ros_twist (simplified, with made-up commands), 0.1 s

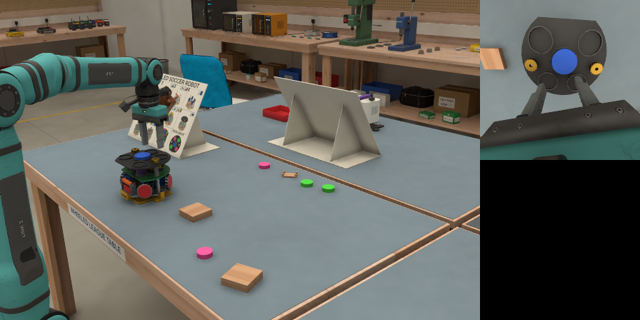R 544 267 168, 0 0 -100, -35 94 0, 56. Base. Camera -100 -1189 670, 52 78 -34, 82 -56 -4

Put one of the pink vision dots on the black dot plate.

twist: {linear: {x: 0.276, y: -0.030, z: -0.060}, angular: {x: 0.00, y: 0.01, z: 0.11}}
gripper: {position: 0.056}
cmd_vel: {linear: {x: 0.000, y: 0.000}, angular: {z: 0.00}}
